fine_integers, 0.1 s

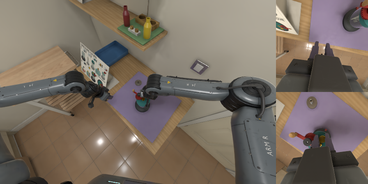R 510 -14 1062, 38 8 -92, 20 -98 0, 23. L 455 247 1065, 26 -17 -95, -55 -83 0, 24. Base. Camera 221 8 1681, 43 6 -90, 13 -99 0
51031,-1413,106214,-30272,-3061,-6159,2290,45495,24721,106527,28845,-8706,4570,2440,0,0,0

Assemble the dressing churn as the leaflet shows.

51035,-1413,106109,-30266,-3066,-6158,43,45490,24712,106545,28845,-8708,4568,2440,-2,26,-2
